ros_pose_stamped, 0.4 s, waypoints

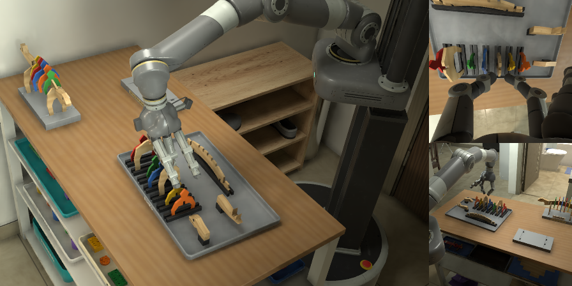R 575 495 149, -17 -1 -99, -59 80 9, 16, tips 0 -21 176, 30 125 157, 0 19 178, -30 125 157. Camera 418 1649 1127, 2 -79 -62, -99 -10 9
pose: {position: {x: 0.5750, y: 0.4946, z: 0.1489}, orientation: {x: 0.312, y: -0.946, z: -0.023, w: 0.082}}
gripper: {position: 0.0160}
thumb: {thumb_x: 0.0000, thumb_y: -0.0207, thumb_z: 0.1762}
index: {index_x: 0.0303, index_y: 0.1245, index_z: 0.1567}
middle: {middle_x: 0.0000, middle_y: 0.0186, middle_z: 0.1783}
ring: {ring_x: -0.0303, ring_y: 0.1245, ring_z: 0.1567}

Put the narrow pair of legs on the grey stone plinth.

pose: {position: {x: 0.5736, y: 0.4953, z: 0.1244}, orientation: {x: 0.312, y: -0.946, z: -0.023, w: 0.082}}
thumb: {thumb_x: 0.0000, thumb_y: -0.0210, thumb_z: 0.1763}
index: {index_x: 0.0303, index_y: 0.1242, index_z: 0.1570}
middle: {middle_x: 0.0000, middle_y: 0.0183, middle_z: 0.1784}
ring: {ring_x: -0.0303, ring_y: 0.1242, ring_z: 0.1570}
